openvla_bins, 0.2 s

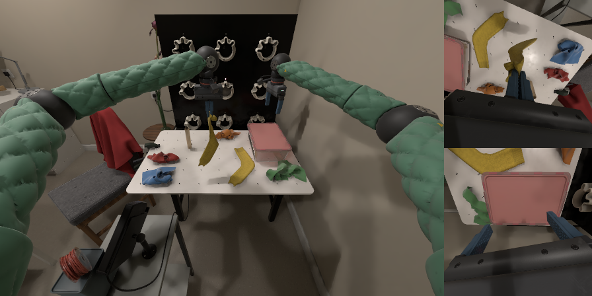R 272 -220 865, 1 80 60, -24 -58 78, 110. L -54 -149 702, 0 80 60, -100 6 -8, 3. Base. Head 2 36. Camera 636, 0 -80 -60

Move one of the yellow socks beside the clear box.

128 128 128 128 128 128 255 137 129 124 128 150 144 0 128 128 128 128 128
